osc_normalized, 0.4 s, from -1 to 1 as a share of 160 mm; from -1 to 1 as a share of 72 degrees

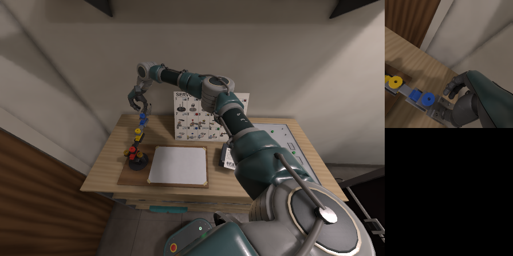R 715 -57 222, -5 -7 -100, 59 80 -8, 24, tips 15 28 125, 24 66 125, 7 66 125, -10 41 65, -21 39 59. Base. Head -29 50. Camera 123 -40 685, 56 -31 -77, -49 -87 0

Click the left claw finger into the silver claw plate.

[0.031, 0.009, -0.053, 0.049, -0.034, -0.010, 0.51, 0.000, 0.000, 0.000, 0.000, 0.000, 0.000, 0.000, 0.000, 0.000, 0.000, 0.000, 0.000, 0.000, 0.000, 0.000, 0.000, 0.000, 0.000, 0.000, 0.000]
